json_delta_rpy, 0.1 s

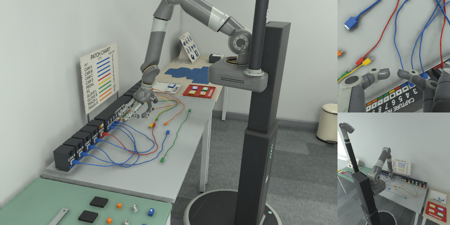R 526 202 96, 17 12 -98, 32 93 17, 16, tips 0 -21 158, 30 125 157, 0 19 160, -30 123 158. Base. Camera -403 1521 820, 45 -80 -40, -87 -50 1

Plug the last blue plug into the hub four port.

{"arm": {"position": {"x": -13.9, "y": -6.3, "z": -0.5}, "rotation": {"roll": -0.3, "pitch": 0.2, "yaw": -5.0}, "grip": 0.10}}
